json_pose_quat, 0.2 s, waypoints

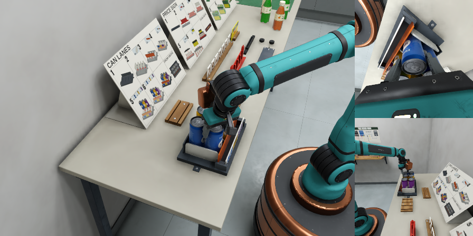R 585 108 129, 11 -24 -97, 90 43 0, 63. Camera 695 858 861, 2 -74 -67, -100 -2 -1
{"arm": {"position": [0.585, 0.108, 0.129], "rotation": [0.110, 0.527, 0.840, -0.071], "gripper": 0.063}}

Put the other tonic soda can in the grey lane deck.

{"arm": {"position": [0.585, 0.109, 0.150], "rotation": [0.112, 0.527, 0.839, -0.072], "gripper": 0.072}}
